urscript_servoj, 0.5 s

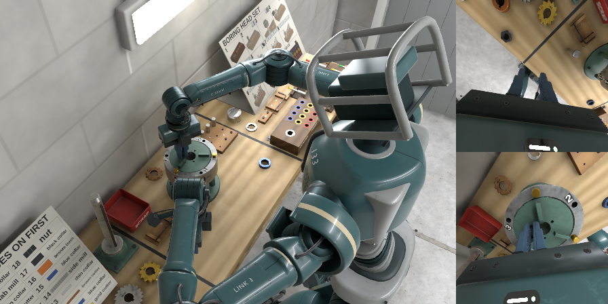R joints 89 3 -91 64 -91 88 -89, 526 24 159, 0 0 -100, -51 -86 0, 7. L joints 118 73 -114 136 -83 86 92, 313 270 199, 0 0 -100, 52 -85 0, 30. Torso joints 387. Base. Camera -70 725 1219, 35 -55 -76, -85 -53 0
servoj([1.5518, 0.0586, -1.5897, 1.1149, -1.5824, 1.5417, -1.5454]) # right
rq_move(238) # right
servoj([2.0586, 1.2792, -1.9977, 2.3698, -1.4482, 1.5026, 1.6085]) # left
rq_move(186) # left
set_torso([0.387])
set_base([0.000, 0.000, 0.0000])

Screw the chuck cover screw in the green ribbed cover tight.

servoj([1.5502, 0.0597, -1.5868, 1.1183, -1.5870, 1.5464, -0.3506]) # right
rq_move(255) # right
servoj([2.0590, 1.2790, -1.9974, 2.3708, -1.4479, 1.5028, 1.6096]) # left
set_base([0.000, 0.000, -0.0003])
